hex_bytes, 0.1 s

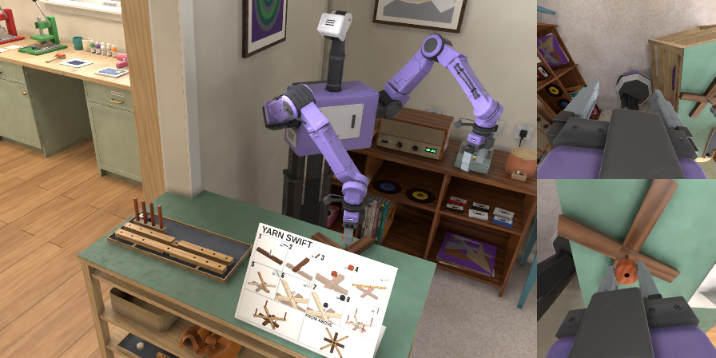R 312 978 1309, 0 100 0, -20 0 -98, 38. L 780 773 1504, 0 100 0, -78 0 -63, 94. Base. Camera 1075, 2 50 87, 100 -3 0

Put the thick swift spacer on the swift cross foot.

7FD7FA813800800800B2C800800800800800800000800800800
